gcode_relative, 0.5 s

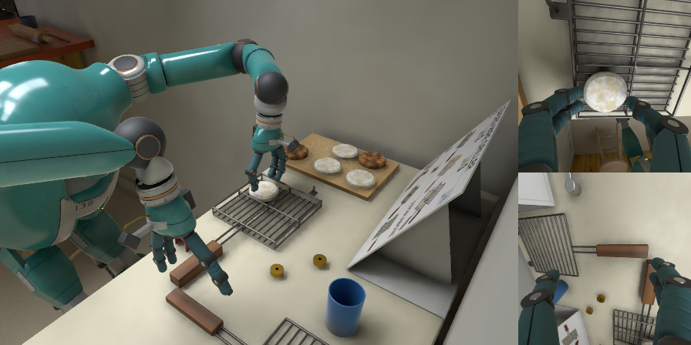R 551 -193 114, 27 -2 -96, -93 24 -27, 126, tips 0 -75 146, 12 74 147, -12 74 147. L 515 186 49, -2 -7 -100, -26 -96 8, 60, tips 0 39 146, 12 -38 147, -12 -38 147. Base. Camera 832 -554 608, -34 76 -56, 91 41 0

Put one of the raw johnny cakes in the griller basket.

T2 G91 G1 X0.5 Y0.9 Z22.8 A0.0 B0.0 C0.0 S60.0
